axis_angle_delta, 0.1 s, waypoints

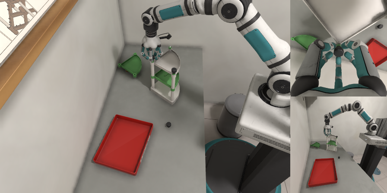R 706 -72 296, 0 -1 -100, 25 97 -1, 35, tips 0 -25 146, 24 -8 146, 15 21 146, -15 21 146, -24 -8 146. Base. Camera 233 787 1110, 34 -54 -77, -88 -48 -5

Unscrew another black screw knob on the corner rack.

position: 0.0 0.0 0.0; rotation: 0.00 0.00 -1.00 48.1; gripper: 3.6; thumb: 0.0 0.0 0.0; index: 0.0 0.0 0.1; middle: 0.0 0.0 0.0; ring: 0.0 0.0 0.0; little: 0.0 0.0 0.0
base: 0.0 0.0 0.0
